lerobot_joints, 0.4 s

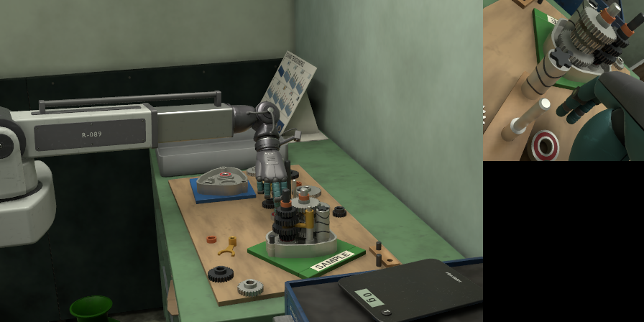R joints -10 86 178 -35 -96 105, 699 4 54, 0 1 -100, -10 -99 -1, 53, tips 15 14 122, 24 82 123, 7 82 123, -9 32 78, -19 32 71. Torso joints 680. Base. Camera 305 -1556 695, 18 93 -31, 98 -20 -4
{"j1.pos": -10.0, "j2.pos": 86.1, "j3.pos": 178.4, "j4.pos": -35.2, "j5.pos": -96.4, "j6.pos": 105.1, "grip.pos": 57, "thumb_x.pos": 14.8, "thumb_y.pos": 13.8, "thumb_z.pos": 121.7, "index_x.pos": 23.9, "index_y.pos": 81.6, "index_z.pos": 122.9, "middle_x.pos": 6.5, "middle_y.pos": 82.2, "middle_z.pos": 122.5, "ring_x.pos": -8.7, "ring_y.pos": 31.8, "ring_z.pos": 78.5, "little_x.pos": -18.5, "little_y.pos": 32.0, "little_z.pos": 70.8, "t1.pos": 679.7, "forward.pos": 0.0, "left.pos": 0.0, "turn_left.pos": 0.0}

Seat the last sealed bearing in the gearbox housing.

{"j1.pos": -10.1, "j2.pos": 83.7, "j3.pos": 179.2, "j4.pos": -35.0, "j5.pos": -94.5, "j6.pos": 106.5, "grip.pos": 57, "thumb_x.pos": 14.8, "thumb_y.pos": 14.2, "thumb_z.pos": 121.7, "index_x.pos": 23.9, "index_y.pos": 81.1, "index_z.pos": 122.9, "middle_x.pos": 6.5, "middle_y.pos": 81.4, "middle_z.pos": 122.5, "ring_x.pos": -8.8, "ring_y.pos": 31.7, "ring_z.pos": 78.1, "little_x.pos": -17.7, "little_y.pos": 33.0, "little_z.pos": 71.1, "t1.pos": 679.7, "forward.pos": 0.1, "left.pos": -0.1, "turn_left.pos": 0.0}
